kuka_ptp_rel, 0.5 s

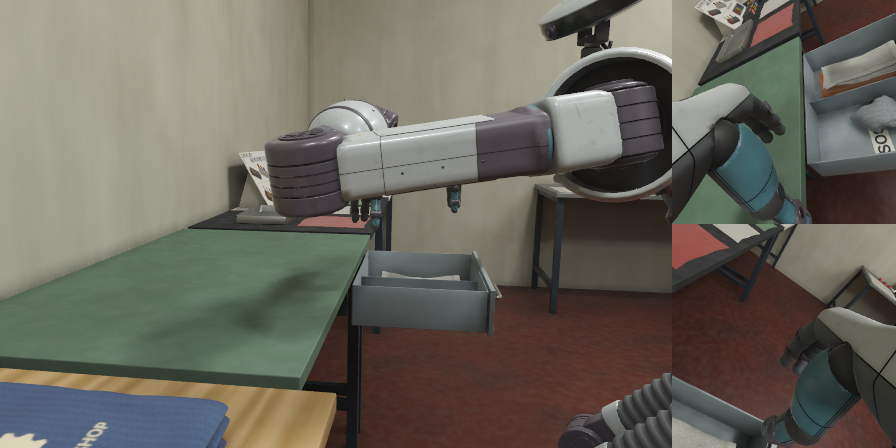R joints 108 84 -78 119 48 -97 100, 621 -565 928, 2 -5 -100, 39 -92 6, 71, tips 22 13 153, 30 103 154, 6 104 155. L joints 110 43 -75 124 65 -70 36, 635 -6 950, 0 1 -100, -70 71 1, 101, tips 21 2 154, 30 -119 154, 6 -118 155. Torso joints 365. Base. Camera -15 1182 1149, 52 -84 -16, -85 -53 1

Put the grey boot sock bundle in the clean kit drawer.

END
